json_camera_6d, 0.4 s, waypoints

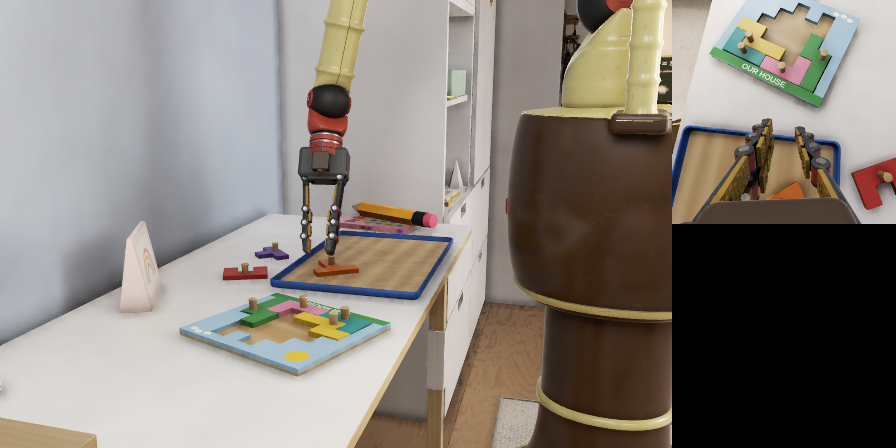R -32 34 1265, -7 98 -21, -99 -3 16, 30. Camera 400, -1 -98 -22
{"arm": {"position": [-0.032, 0.034, 1.265], "rotation": [-0.149, -0.220, -0.964, -0.986, -0.033, 0.160], "gripper": 0.030}}

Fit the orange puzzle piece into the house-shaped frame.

{"arm": {"position": [-0.009, 0.024, 1.394], "rotation": [-0.254, -0.223, -0.941, -0.960, -0.061, 0.273], "gripper": 0.030}}
